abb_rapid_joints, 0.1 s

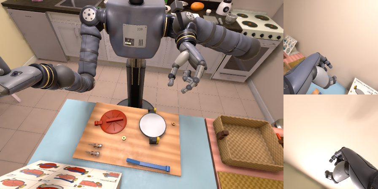R joints 47 3 -9 96 -67 -23 -111, 650 -245 648, 13 -16 98, 98 -13 -16, 17, tips 15 25 124, 15 69 125, 6 44 74, -10 40 66, -21 39 60. L joints 95 51 -68 132 41 -95 132, 541 160 494, 67 -46 -58, -66 -73 -17, 16, tips 15 -25 124, 15 -69 125, 6 -43 74, -10 -40 66, -21 -39 59. Torso joints 815. Camera 811 55 770, -64 1 -77, -5 100 5
T_ROB_R: MoveAbsJ [46.9,2.8,-9.4,96.4,-67.4,-23.4,-111.4], vmax, fine, tool0;
T_ROB_R: g_MoveTo 16.8;
T_ROB_R: Set_thumb [14.9,24.6,123.9];
T_ROB_R: Set_index [15.2,69.2,125.2];
T_ROB_R: Set_middle [6.1,43.6,74.1];
T_ROB_R: Set_ring [-9.7,40.2,66.2];
T_ROB_R: Set_little [-21.4,39.0,59.6];
T_ROB_L: MoveAbsJ [95.1,51.3,-68.0,132.0,41.0,-94.9,132.3], vmax, fine, tool0;
T_ROB_L: g_MoveTo 16.2;
T_ROB_L: Set_thumb [15.1,-24.7,123.9];
T_ROB_L: Set_index [15.5,-68.5,124.9];
T_ROB_L: Set_middle [6.1,-43.4,74.3];
T_ROB_L: Set_ring [-9.7,-40.2,66.3];
T_ROB_L: Set_little [-21.0,-39.4,59.2];
Set_torso [814.5];

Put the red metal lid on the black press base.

T_ROB_R: MoveAbsJ [49.9,6.1,-19.2,94.0,-51.1,-42.9,-114.0], vmax, fine, tool0;
T_ROB_R: g_MoveTo 17.6;
T_ROB_R: Set_thumb [14.7,23.9,123.9];
T_ROB_R: Set_index [15.0,70.0,125.3];
T_ROB_R: Set_middle [6.0,43.6,73.6];
T_ROB_R: Set_ring [-9.7,40.2,66.3];
T_ROB_R: Set_little [-21.1,38.9,58.9];
T_ROB_L: MoveAbsJ [93.0,48.8,-70.8,132.9,39.8,-95.3,132.2], vmax, fine, tool0;
T_ROB_L: g_MoveTo 18.0;
T_ROB_L: Set_thumb [15.2,-23.4,124.0];
T_ROB_L: Set_index [15.4,-69.8,125.0];
T_ROB_L: Set_middle [6.1,-43.5,74.7];
T_ROB_L: Set_ring [-9.7,-40.2,66.7];
T_ROB_L: Set_little [-21.5,-39.6,59.0];
Set_torso [816.1];
